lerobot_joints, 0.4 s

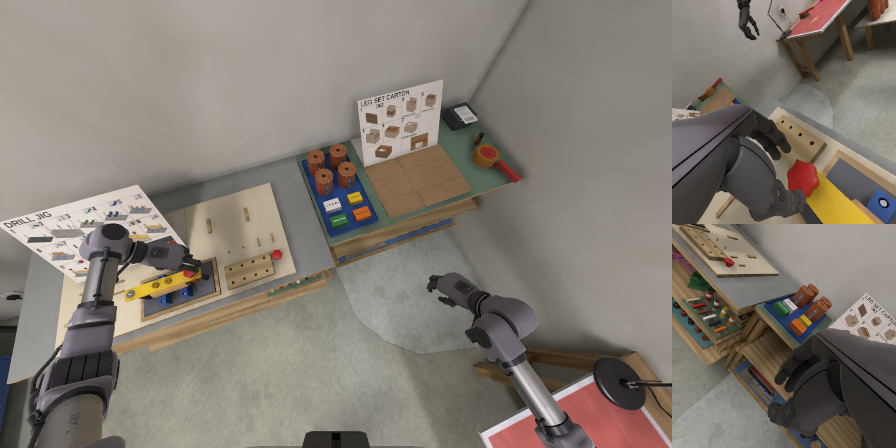R joints -34 41 129 41 -52 -13, 310 -319 187, 0 0 -100, 82 57 0, 22, tips 15 29 124, 22 66 126, 5 65 125, -11 40 66, -27 38 60. L joints 13 45 71 80 -97 -100, 394 504 175, 0 0 -100, -2 100 0, 47, tips 16 -16 124, 23 -78 125, 5 -77 125, -11 -40 65, -27 -38 59. Torso joints 638. Base. Head 0 66. Camera 220 0 928, 41 0 -91, 0 -100 0
{"right_j1.pos": -33.6, "right_j2.pos": 40.7, "right_j3.pos": 129.3, "right_j4.pos": 40.9, "right_j5.pos": -52.2, "right_j6.pos": -13.5, "right_grip.pos": 23, "right_thumb_x.pos": 14.9, "right_thumb_y.pos": 28.7, "right_thumb_z.pos": 124.1, "right_index_x.pos": 22.1, "right_index_y.pos": 65.9, "right_index_z.pos": 125.5, "right_middle_x.pos": 5.0, "right_middle_y.pos": 65.1, "right_middle_z.pos": 125.3, "right_ring_x.pos": -11.3, "right_ring_y.pos": 40.3, "right_ring_z.pos": 66.1, "right_little_x.pos": -27.1, "right_little_y.pos": 37.7, "right_little_z.pos": 59.5, "left_j1.pos": 12.7, "left_j2.pos": 45.5, "left_j3.pos": 71.5, "left_j4.pos": 80.3, "left_j5.pos": -96.8, "left_j6.pos": -100.1, "left_grip.pos": 49, "left_thumb_x.pos": 15.6, "left_thumb_y.pos": -15.9, "left_thumb_z.pos": 124.1, "left_index_x.pos": 23.3, "left_index_y.pos": -77.6, "left_index_z.pos": 125.4, "left_middle_x.pos": 5.0, "left_middle_y.pos": -77.5, "left_middle_z.pos": 125.0, "left_ring_x.pos": -11.3, "left_ring_y.pos": -39.7, "left_ring_z.pos": 65.1, "left_little_x.pos": -27.2, "left_little_y.pos": -38.2, "left_little_z.pos": 58.8, "t1.pos": 637.6, "forward.pos": 0.0, "left.pos": 0.0, "turn_left.pos": 0.0, "pan.pos": 0.0, "tilt.pos": 65.8}

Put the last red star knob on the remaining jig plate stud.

{"right_j1.pos": -33.6, "right_j2.pos": 40.6, "right_j3.pos": 129.3, "right_j4.pos": 40.9, "right_j5.pos": -52.2, "right_j6.pos": -13.5, "right_grip.pos": 22, "right_thumb_x.pos": 15.0, "right_thumb_y.pos": 29.4, "right_thumb_z.pos": 124.1, "right_index_x.pos": 22.6, "right_index_y.pos": 66.7, "right_index_z.pos": 125.3, "right_middle_x.pos": 5.0, "right_middle_y.pos": 65.0, "right_middle_z.pos": 125.1, "right_ring_x.pos": -11.4, "right_ring_y.pos": 40.3, "right_ring_z.pos": 65.8, "right_little_x.pos": -27.3, "right_little_y.pos": 37.5, "right_little_z.pos": 58.9, "left_j1.pos": 4.6, "left_j2.pos": 46.8, "left_j3.pos": 84.2, "left_j4.pos": 83.1, "left_j5.pos": -83.3, "left_j6.pos": -80.3, "left_grip.pos": 51, "left_thumb_x.pos": 15.1, "left_thumb_y.pos": -15.0, "left_thumb_z.pos": 124.1, "left_index_x.pos": 23.3, "left_index_y.pos": -78.7, "left_index_z.pos": 125.5, "left_middle_x.pos": 5.0, "left_middle_y.pos": -78.7, "left_middle_z.pos": 125.0, "left_ring_x.pos": -11.4, "left_ring_y.pos": -39.8, "left_ring_z.pos": 65.3, "left_little_x.pos": -27.4, "left_little_y.pos": -37.8, "left_little_z.pos": 59.4, "t1.pos": 637.5, "forward.pos": 0.1, "left.pos": 0.1, "turn_left.pos": 0.0, "pan.pos": 0.0, "tilt.pos": 65.9}
